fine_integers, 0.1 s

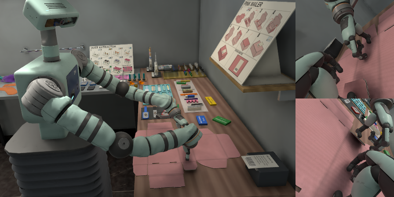R 562 -77 -2, 0 0 -100, 18 98 0, 28, tips 13 11 90, 13 67 91, 5 37 63. L 578 35 29, 18 -28 -94, -51 79 -34, 29, tips 13 -11 90, 13 -68 91, 5 -37 62. Base. Camera 373 -977 688, 3 92 -40, 100 -5 -6
56181,-7718,-225,2837,31270,31,2802,1254,1116,9037,1319,6690,9104,516,3667,6290,57819,3484,2873,-8436,28801,-4986,2859,1264,-1105,9042,1298,-6783,9149,524,-3664,6219,0,0,0

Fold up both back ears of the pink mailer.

56102,-7806,-667,2846,31305,55,2948,1346,1021,9045,1258,6830,9135,517,3668,6301,57915,3279,2646,-8738,28647,-4988,2851,1290,-1153,9012,1276,-6740,9183,525,-3665,6229,7,13,-2
